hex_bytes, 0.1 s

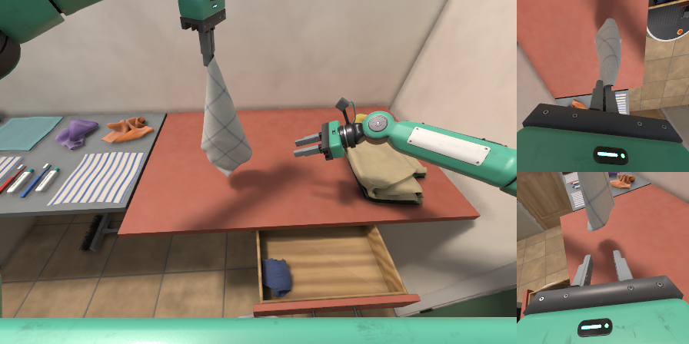R 121 415 467, -86 47 18, 20 0 98, 37. L -118 191 529, -9 100 3, -30 1 -95, 2. Base. Head 0 48. Camera 1444, 0 75 67, 100 0 0

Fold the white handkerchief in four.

800800800800800800AA07FF7FE8028127BD8A7FFF800800800800800
